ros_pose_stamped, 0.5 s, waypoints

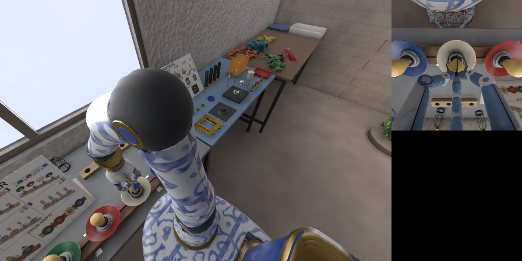R 353 58 996, 4 0 -100, 50 86 2, 10, tips 0 -13 146, 11 6 146, -11 6 146. Base. Camera -12 90 1602, 41 -51 -76, -78 -62 0
pose: {position: {x: 0.3526, y: 0.0580, z: 0.9959}, orientation: {x: 0.261, y: 0.965, z: 0.007, w: 0.017}}
gripper: {position: 0.0097}
thumb: {thumb_x: 0.0000, thumb_y: -0.0131, thumb_z: 0.1463}
index: {index_x: 0.0112, index_y: 0.0058, index_z: 0.1458}
middle: {middle_x: -0.0113, middle_y: 0.0062, middle_z: 0.1461}
base: {forward: 0.0000, left: 0.0000, turn_left: 0.000}

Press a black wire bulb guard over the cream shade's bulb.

pose: {position: {x: 0.3527, y: 0.0579, z: 0.9855}, orientation: {x: 0.261, y: 0.965, z: 0.005, w: 0.016}}
gripper: {position: 0.0081}
thumb: {thumb_x: 0.0000, thumb_y: 0.0081, thumb_z: 0.1339}
index: {index_x: -0.0131, index_y: -0.0083, index_z: 0.1275}
middle: {middle_x: 0.0145, middle_y: -0.0077, middle_z: 0.1271}
base: {forward: -0.0001, left: -0.0004, turn_left: 0.000}
